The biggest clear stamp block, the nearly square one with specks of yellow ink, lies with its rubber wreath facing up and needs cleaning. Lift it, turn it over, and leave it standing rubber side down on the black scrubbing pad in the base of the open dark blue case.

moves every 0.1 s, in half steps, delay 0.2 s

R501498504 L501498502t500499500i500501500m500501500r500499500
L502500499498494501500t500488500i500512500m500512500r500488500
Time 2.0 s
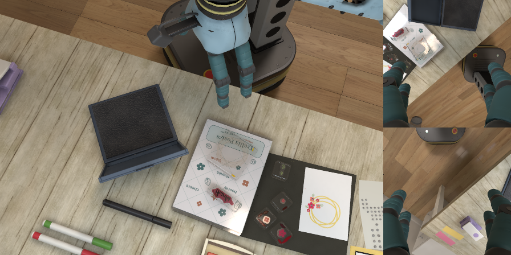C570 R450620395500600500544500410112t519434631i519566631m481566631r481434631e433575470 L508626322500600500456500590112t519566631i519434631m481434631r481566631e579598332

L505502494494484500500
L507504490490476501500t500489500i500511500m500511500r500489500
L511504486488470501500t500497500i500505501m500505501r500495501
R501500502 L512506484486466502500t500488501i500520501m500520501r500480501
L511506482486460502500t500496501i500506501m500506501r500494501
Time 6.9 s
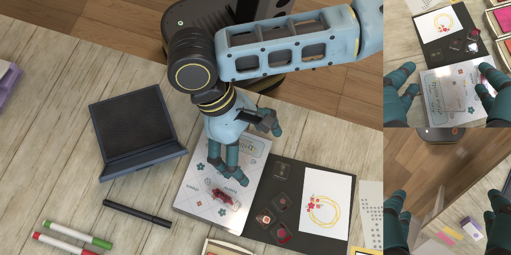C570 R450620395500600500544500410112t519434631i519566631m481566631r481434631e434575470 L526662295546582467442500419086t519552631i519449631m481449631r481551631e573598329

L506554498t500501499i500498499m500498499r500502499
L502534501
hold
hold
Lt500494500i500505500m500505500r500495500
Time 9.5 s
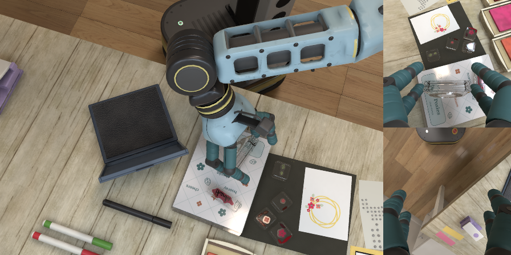C570 R449620395500600500544500410112t519434631i519566631m481566631r481434631e434575470 L524654294545582464438499421067t519542631i519459631m481457631r481543631e574599329

L463378494487542500500e496478495
L459398502485546500500m500507500
L456418507485548500500
L455434509484550503500r500493499
L455446511486550502500m500508499r500492499
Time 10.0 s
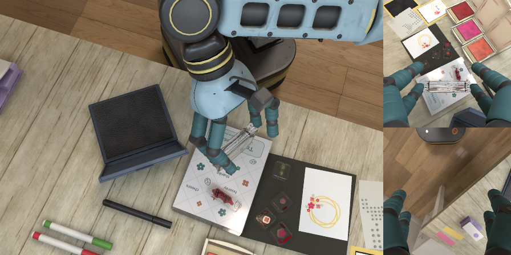C570 R449620395500600500544500410112t519434631i519566631m481566631r481434631e434575470 L516630292533579448420493440067t519542631i519459631m481457632r481543631e574597329

L456456515484550503500
L457466517486550502500
L458472519486550502500
L458478521486550502500m500509499
L459482523486550502500r500492500
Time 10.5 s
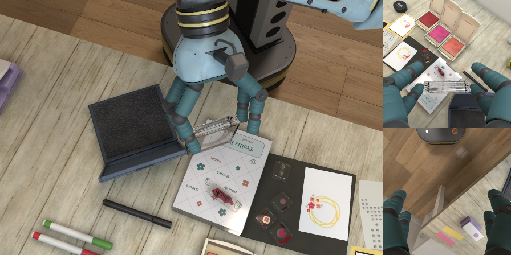C570 R450620395500600500544500410112t519434631i519566631m481566631r481434631e434575470 L507620294511574433405488471067t519542631i519459631m481457631r481543631e575598330

L459486523487550504500m500509500r500491500
L459490523487550504500m500509500
L459492524485550505500
L457496525484550503500m500510500
L458498527486550502500
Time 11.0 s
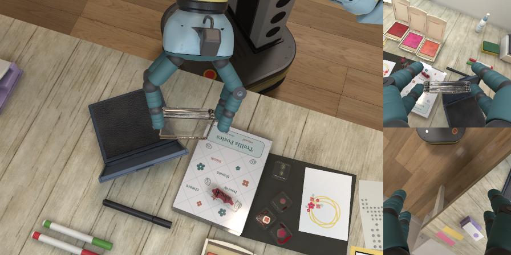C570 R450620395500600500544500410112t519434631i519566631m481566631r481434631e434575470 L498617297485567427401485507067t519542631i519459631m481457631r481543631e579603333

L460502526486550502500r500490500
L460504526487550504500
L462508528487550504500m500511500
L463512530487550504500e529526529
L465518529486550502500e527528529
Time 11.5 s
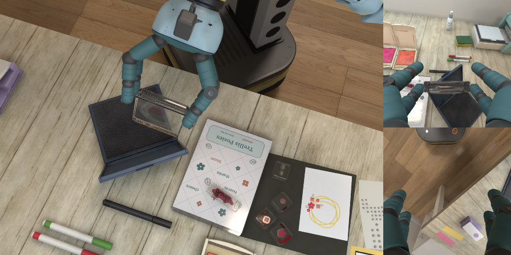C570 R449620395500600500544500410112t519434631i519566631m481566631r481434631e434575470 L488618302460559431410486541067t519542631i519459631m481457631r481543631e584609337

L465524531486550502500r500489500e524536533
L466530533487550504500m500511500
L466538535487550504500
L469550536487550504500m500512500e522538539
L473562537487550504500r500488500e521542544
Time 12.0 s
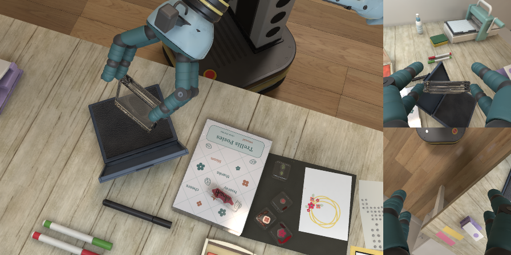C570 R449620395500600500544500410112t519434631i519566631m481566631r481434631e434575470 L480622307437553443429491570067t519542631i519459631m481457631r481543631e589615343

L477580542487548504500e520548548
L484598544487546504500e520548555
L490604545488540501500r500488499e517540549
L497596538492532500500e514530540
L500572529496520501500m500513499r500487499e508520527
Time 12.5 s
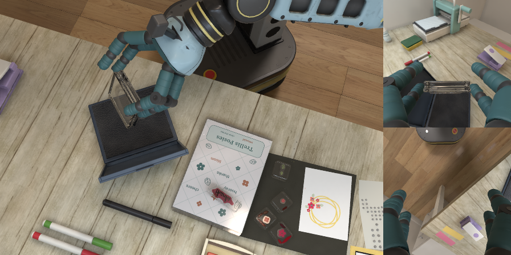C570 R449620395500600500544500410112t519434631i519566631m481566631r481434631e434575470 L475637315420547462456497590067t519542631i519459631m481458631r481543631e593624353

L501542516498512501500e505512515
Le500506506
hold
L501500504500500500500
Lr500487499
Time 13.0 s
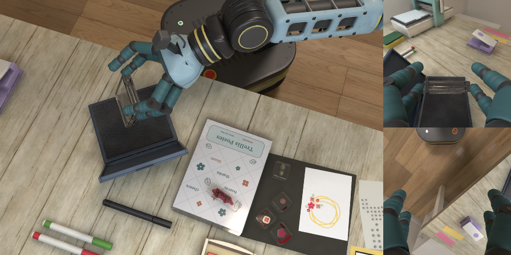C570 R449620395500600500544500410112t519434631i519566631m481566631r481434631e434575470 L474648320416545471467500595067t519542631i519459631m481458631r481542631e594627357

Lm500514499
hold
L498500501r500486499
L483512492
L466528485
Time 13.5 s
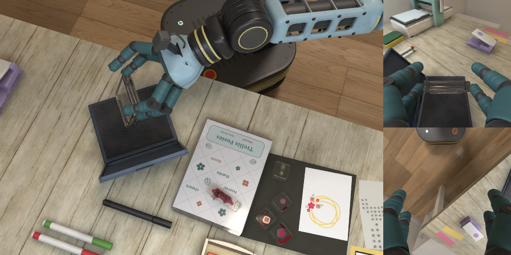C570 R450620395500600500544500410112t519434631i519566631m481566631r481434631e434575470 L474649320416545471467500594067t519542631i519459631m481458631r481542631e594627357

L453544481
L450554479
L464552485
L484546494m500515498
L507536504501500496500r500485498
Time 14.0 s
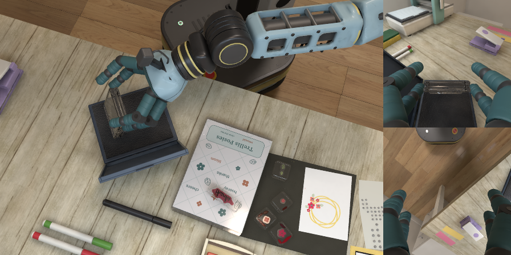C570 R449620395500600500544500410112t519434631i519566631m481566631r481434631e434575470 L466657316416545471467500594067t519542631i519459631m481458631r481542631e586631352

L524530512502500493500
L533526513505500488500m500515499
L536530515506500484500
L533532511507500481500r500485499e514476492
L528534510506500479500e509476487
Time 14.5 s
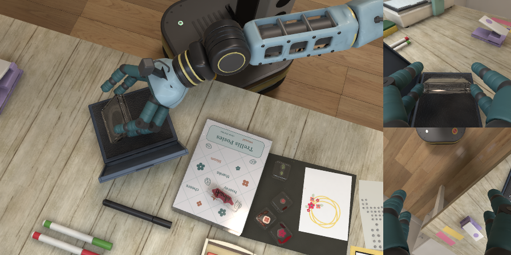C570 R450620395500600500544500410112t519434631i519566631m481566631r481434631e434575470 L470664317418550472467500594067t519542631i519459631m481458631r481542631e588631353

L521532508507500481500r500484499
L517532508505500482500
L510530505504500484500
L507526504504500486500t500505500i500494500m500510501r500490501
L505518503t500510500i500490500m500504502r500496502
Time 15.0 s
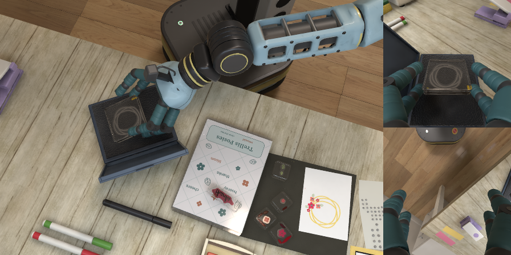C570 R450620395500600500544500410112t519434631i519566631m481566631r481434631e434575470 L474671318425561474467500594067t519542631i519459631m481458631r481542631e589627351

Lm500503502r500497502
Lm500501501r500499501
Lm500500501r500500501
Lm500499500r500501500
Lm500497500r500502500
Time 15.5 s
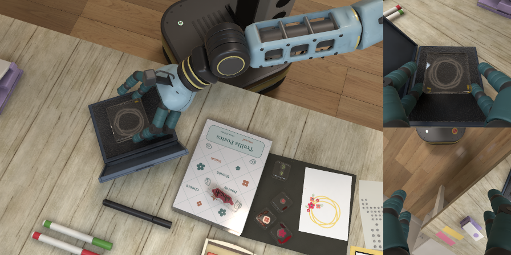C570 R450620395500600500544500410112t519434631i519566631m481566631r481434631e434575470 L474673319428564475467500594086t519551631i519449631m481456632r481544632e588627350

Lm500496500r500504500
Lm500495499r500505499
Lm500494499r500505499
Lm500495499r500504499
Lr500503499
hold
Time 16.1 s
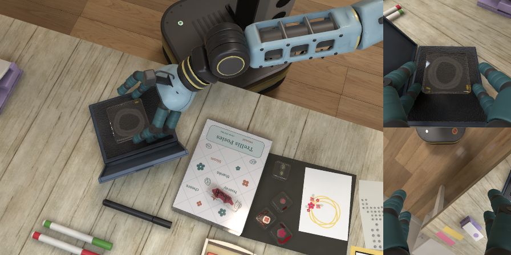C570 R450620395500600500544500410112t519434631i519566631m481566631r481434631e434575470 L474673318428564475467500594086t519552631i519449631m481450632r481550632e588627350

hold
L508476506
L515452508
L524422512
L529404512
L531392514e526494526
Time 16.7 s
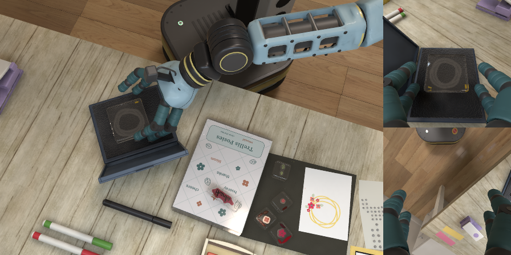C570 R449620395500600500544500410112t519434631i519566631m481566631r481434631e434575470 L476668319428564475467500594086t519552631i519449631m481449631r481551631e590625350

L531390512e521504527
L526402511
L522420510
L515448508
hold
